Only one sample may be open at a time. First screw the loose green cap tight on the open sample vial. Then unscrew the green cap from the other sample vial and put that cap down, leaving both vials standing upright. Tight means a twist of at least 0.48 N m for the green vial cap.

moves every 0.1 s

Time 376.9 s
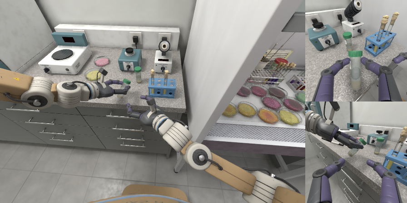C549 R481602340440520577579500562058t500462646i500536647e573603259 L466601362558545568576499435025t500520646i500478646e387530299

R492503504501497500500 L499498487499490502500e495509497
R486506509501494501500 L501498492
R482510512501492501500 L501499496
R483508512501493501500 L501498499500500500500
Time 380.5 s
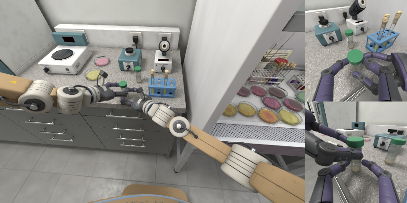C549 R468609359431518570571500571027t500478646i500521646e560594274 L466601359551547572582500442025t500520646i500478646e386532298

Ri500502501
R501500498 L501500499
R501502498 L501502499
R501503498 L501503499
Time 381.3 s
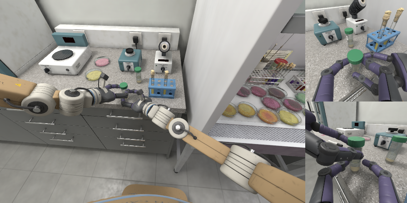C549 R468612359431518570571500571031t500476647i500523647e559594273 L466604359551546572582500443025t500519646i500478646e387533299

L501501498
L501500498
R501498499 Lt500499500i500504499
Li500501500
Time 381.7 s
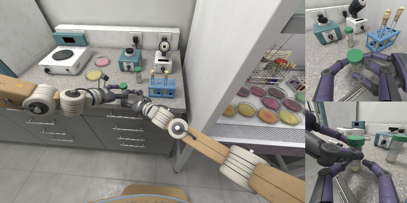C549 R467612359431518570571500571031t500476647i500523647e559594273 L466604359551547572582500443024t500519646i500478646e387533299

Lt500501500i500499500
L501499499t500503500i500496500
Lt500505500i500495500
Lt500511500i500490500
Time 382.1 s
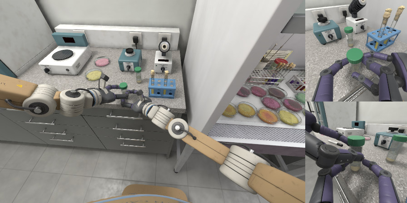C549 R467612359431518570571500571031t500476647i500523647e559594273 L466604359551547572582500442031t500523646i500475647e387533299

Li500493500
Li500496500
hold
hold
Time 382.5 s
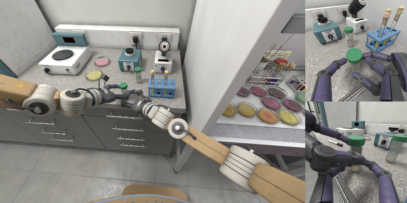C549 R467612359431518570571500571031t500476647i500523647e559594273 L466604359551547572582500442046t500532646i500469647e387533299

Rt500495500i500506500
Rt500493500i500508500
hold
hold
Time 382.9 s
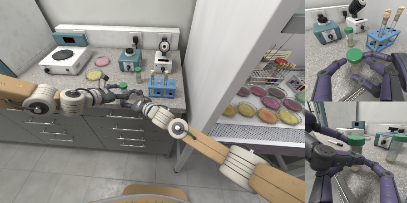C549 R467612359431518570571500571043t500470647i500529647e559594273 L466604359551547572582500443046t500532646i500469647e387533299

Ri500501500
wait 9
R502498499
hold
hold
hold
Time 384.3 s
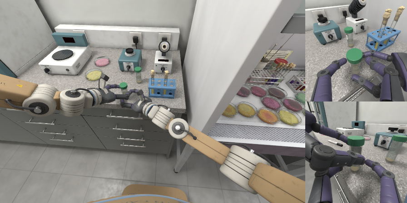C549 R468612359431518570571500571045t500469647i500530647e559594273 L466604359551547572582500443046t500532646i500469647e387533299

L499494498
L497488497499499500500
L498479497495499503500e496480494
L500473498490498507500e501469495
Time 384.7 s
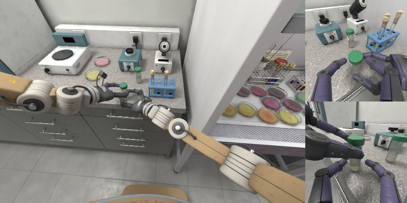C549 R468612359431518570571500571045t500469647i500530647e560594273 L465600359550549571582499443046t500532646i500469647e386529298

L502473500485498512500e514459500
L502477502481498515500e527458506
L501485503477499518500e539461510
L501492503475500519500
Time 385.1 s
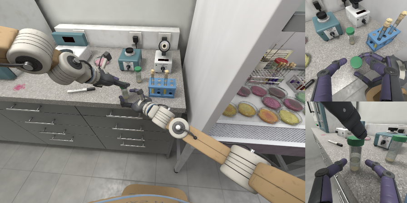C549 R468611359431518570571500571045t500469647i500530647e560594273 L465592359537574556583501444046t500532646i500469647e394513299

L502495503474501519500
R501498498t500502499i500498499 L503495503473502519500
R501495498i500498500 L504496502474502519500
R500492499t500501500i500499500 L504497502475502518500
